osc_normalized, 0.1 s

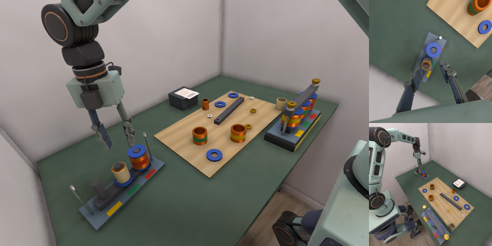R 542 287 979, 0 0 -100, -65 -76 0, 53. Base. Camera 129 384 1276, 64 -52 -57, -68 -73 -9

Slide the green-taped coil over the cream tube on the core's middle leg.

[-0.017, -0.147, 0.008, 0.000, 0.000, 0.000, -0.04, 0.000, 0.000, 0.000]
